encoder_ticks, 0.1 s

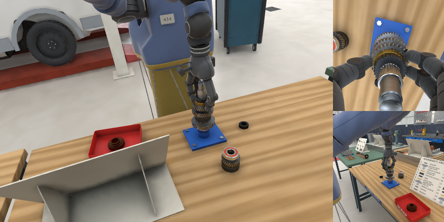R joints 121 26 -116 124 -66 16 -5, 611 -57 172, 1 0 -100, -98 -17 -1, 55, tips 0 -39 177, 15 39 178, -15 39 178. Torso joints 610. Base. Camera 1253 -279 631, -81 11 -58, 23 96 -13
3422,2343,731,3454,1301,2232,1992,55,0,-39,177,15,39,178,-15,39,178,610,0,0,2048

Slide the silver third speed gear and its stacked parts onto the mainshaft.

3423,2344,731,3454,1301,2233,1985,41,0,-34,176,15,34,177,-15,35,177,610,0,0,2048
